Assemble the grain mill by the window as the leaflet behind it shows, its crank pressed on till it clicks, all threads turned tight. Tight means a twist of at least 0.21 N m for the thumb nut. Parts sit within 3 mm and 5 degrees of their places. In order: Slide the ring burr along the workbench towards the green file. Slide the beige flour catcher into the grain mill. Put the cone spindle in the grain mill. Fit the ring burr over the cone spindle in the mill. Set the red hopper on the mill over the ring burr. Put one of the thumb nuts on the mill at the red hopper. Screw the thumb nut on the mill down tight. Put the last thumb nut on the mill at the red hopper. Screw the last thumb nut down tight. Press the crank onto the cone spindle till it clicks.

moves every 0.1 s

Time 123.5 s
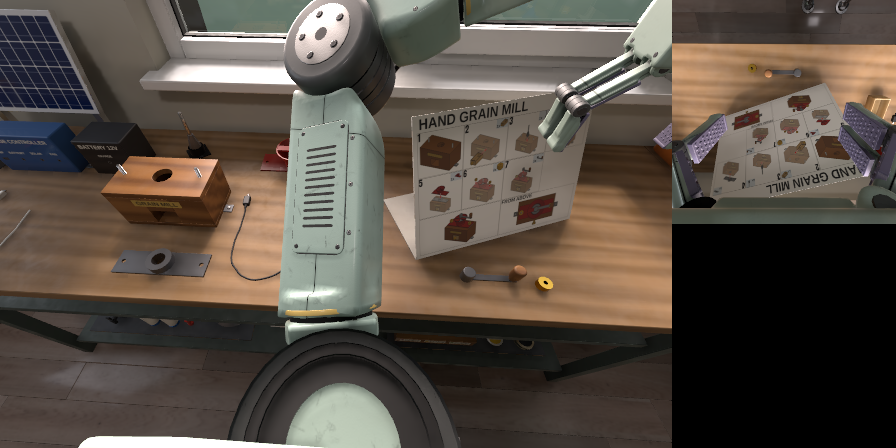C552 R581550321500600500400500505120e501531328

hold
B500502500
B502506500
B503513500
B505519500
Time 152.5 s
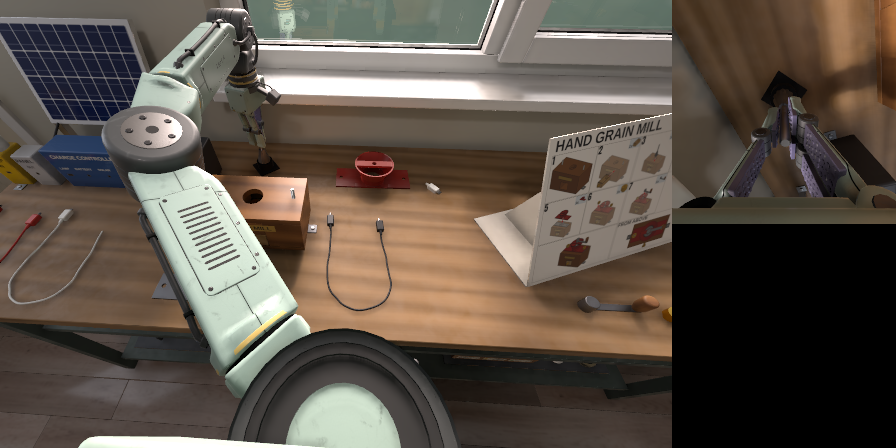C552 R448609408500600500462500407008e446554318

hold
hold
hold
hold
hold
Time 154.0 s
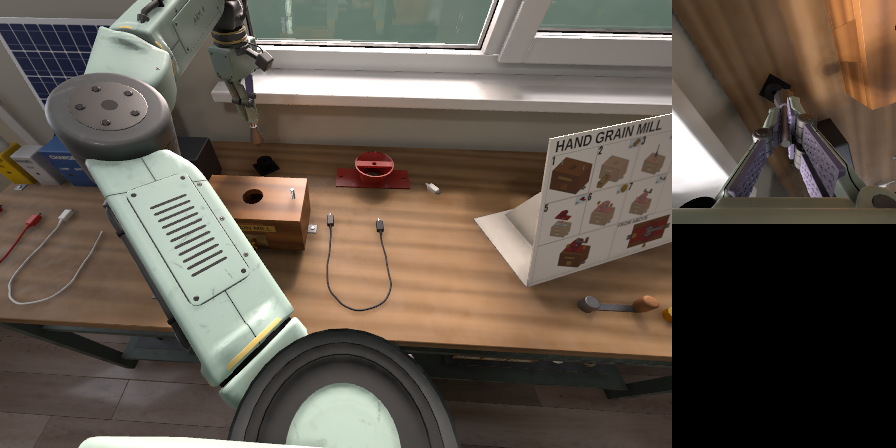C552 R449586399500600501456500410007e443541310

R505483452499510500500
R506486450499510499500
R507486449499510499500e474496460
R506486450499510499500e478497461
R506487451499510500500e483494461
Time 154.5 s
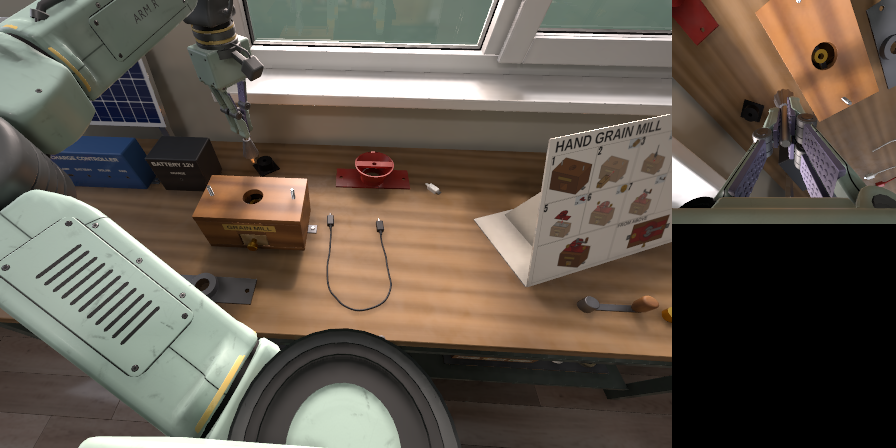C552 R453578373500600501440501420007e429536287

R506489453499510500500e484502466
R505496459499509499500e483514474
R503506468499506499500
R502520480499504499500
R502529491499502500500
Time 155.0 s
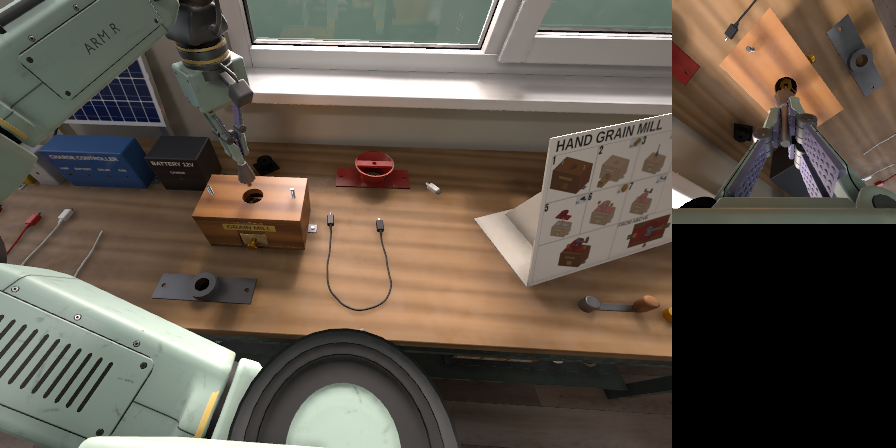C552 R455578354500600501430500429007e421541273

R501528497
R500519499
R500508500
R500502500
hold
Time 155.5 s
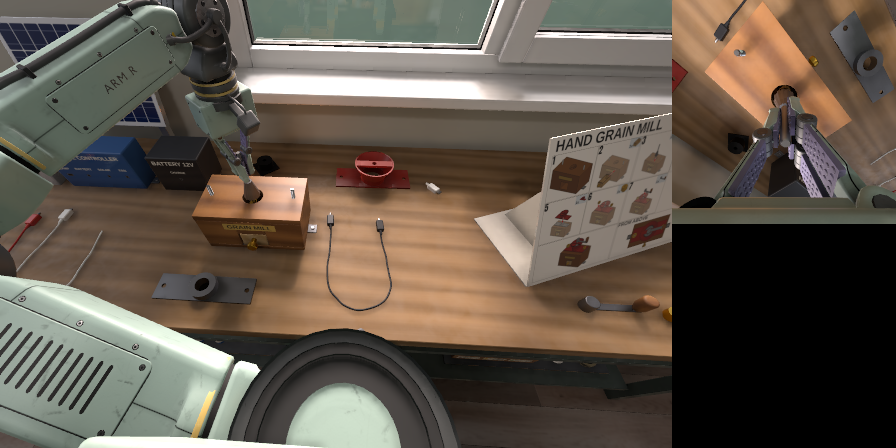C552 R455587353500600500430500429007e419545273

hold
R500500500
R500502500
R500504499
R500505499
R500505500
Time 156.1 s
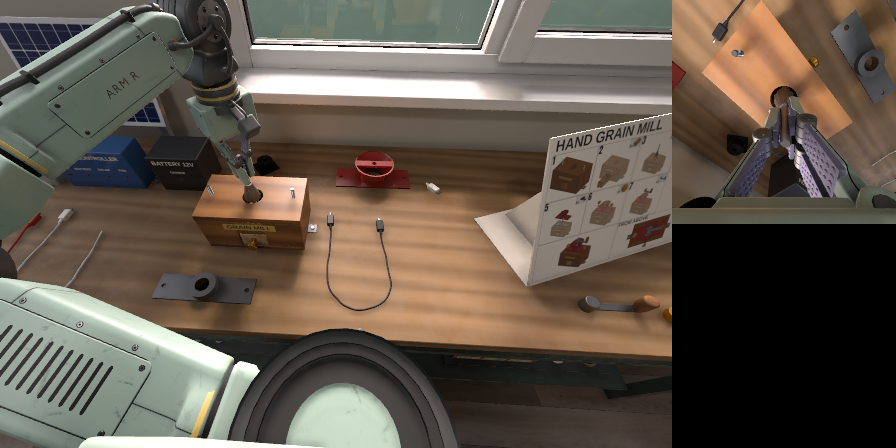C552 R455589353500600500430500429007e418546272

R500505500
R500505500e500499499
R500504500
R500504500
R500505500
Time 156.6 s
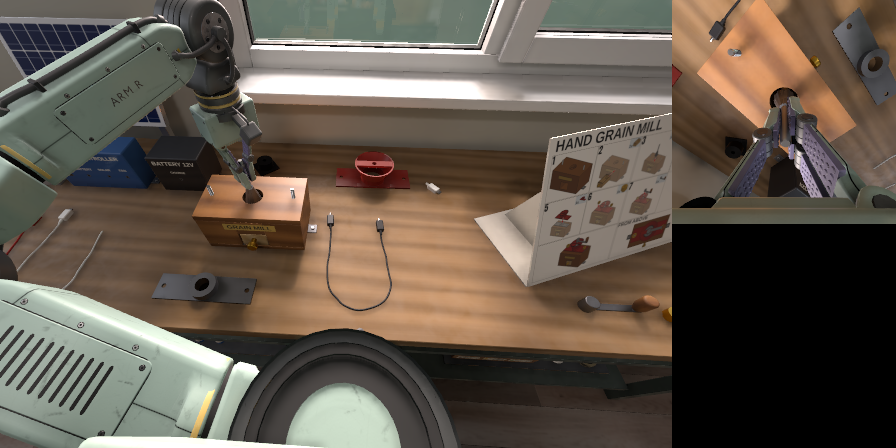C552 R455592353500600500430500429007e418547272

R500505500
R500504500
R500503500
hold
hold
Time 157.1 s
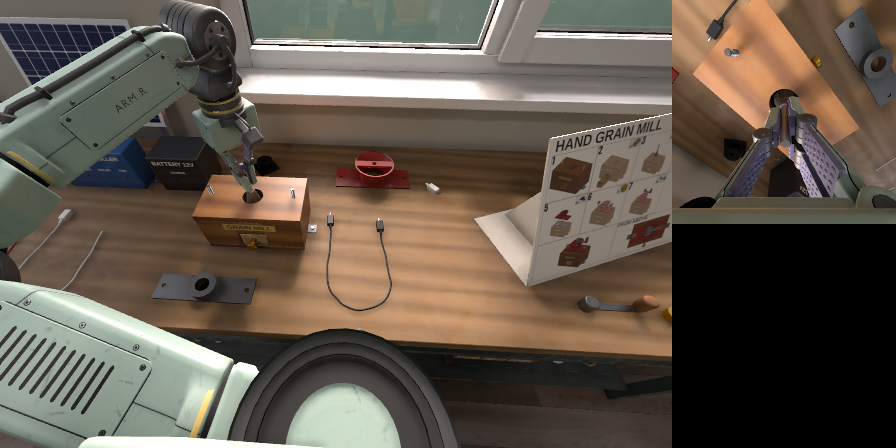C552 R455594353500600500430500429007e418548272

R500501500500500500521
hold
hold
hold
hold
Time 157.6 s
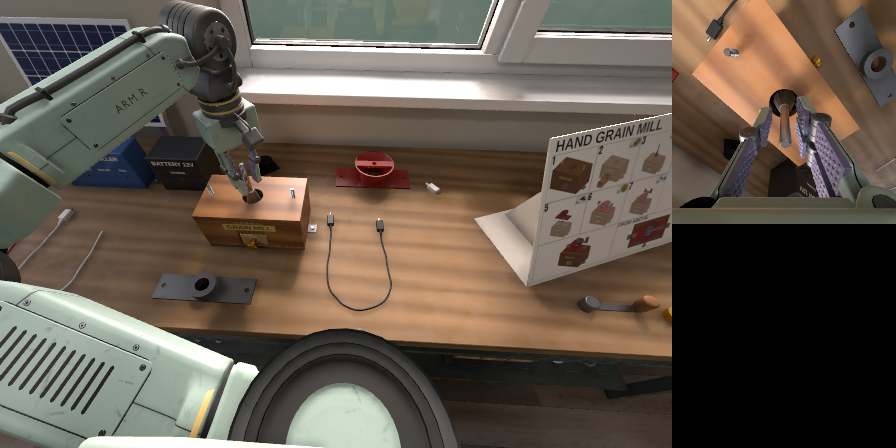C552 R455594353500600500430500429028e418548272

hold
R500496500
R500489500
R500476500
R500462500e507481501
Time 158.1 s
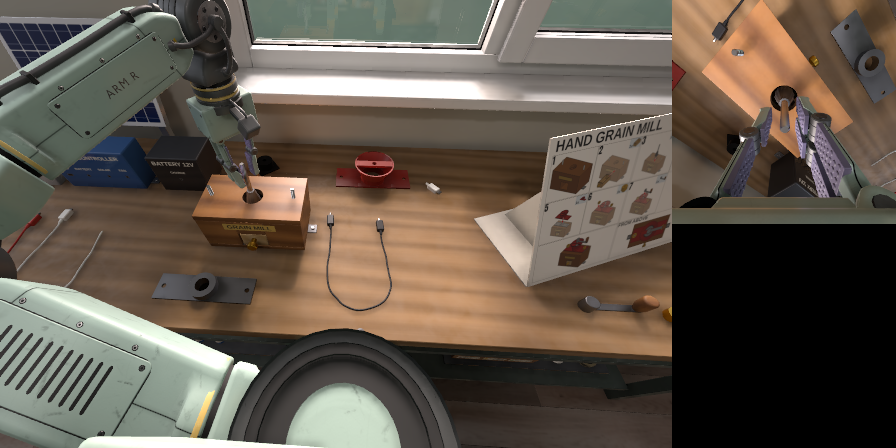C552 R455587353500600500430500429028e418546272

R499455498500501500500e509477500
R497455494500504500500e508479497
R493468487500508500540
R488489480500512500540
R484510472499516500540
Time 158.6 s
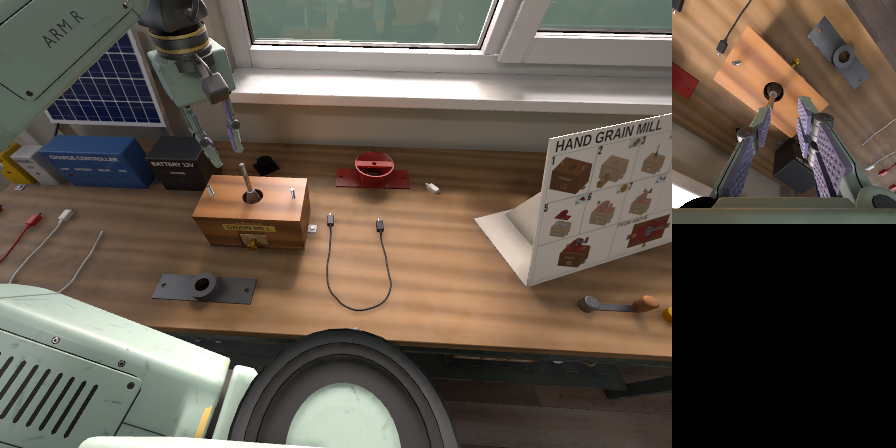C552 R451572346500600501420500440035e420539268

R481525467499519500540e486518463
R479533464500522499540e488516454
R478535463500522499533e493512452
R478535463499522500500e495514452
R479535463499523500500e499513453
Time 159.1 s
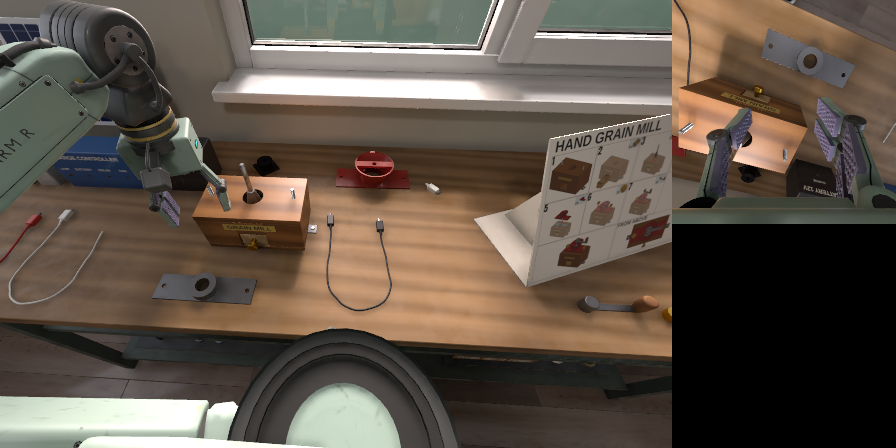C552 R440590326500600500403500476078e415548244

R480536464500522500500e502513454
R480539466500520500500e502521458
R484540474500516500500e501526469
R490541483499510500500
R495536491499505500500
